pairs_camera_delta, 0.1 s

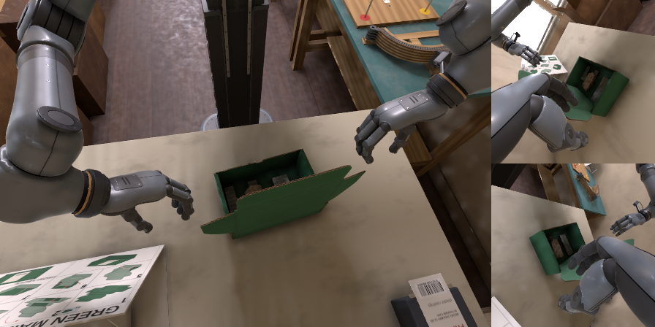R -152 93 507, 17 69 71, 78 -54 33, 47, tips 17 16 124, 26 78 125, 6 79 125, -15 79 121. L 276 -33 577, 0 72 69, 100 -4 4, 46, tips 17 -15 124, 26 -78 124, 6 -78 125, -15 -79 121. Base. Camera 1520, 1 -46 -89

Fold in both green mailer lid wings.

R: position x=+6 y=+2 z=-1 rotation rx=-2.7 ry=-1.2 rz=-7.9 grip=+1 thumb thumb_x=+0 thumb_y=+0 thumb_z=+0 index index_x=+0 index_y=+0 index_z=-1 middle middle_x=+0 middle_y=+0 middle_z=-1 ring ring_x=+0 ring_y=+0 ring_z=+0 | L: position x=+1 y=+4 z=-1 rotation rx=-5.0 ry=+3.7 rz=+7.0 grip=+1 thumb thumb_x=+0 thumb_y=+1 thumb_z=+0 index index_x=+0 index_y=+0 index_z=+0 middle middle_x=+0 middle_y=+0 middle_z=+0 ring ring_x=+0 ring_y=+0 ring_z=+0 | base forward=+0 left=+0 turn_left=+0.0
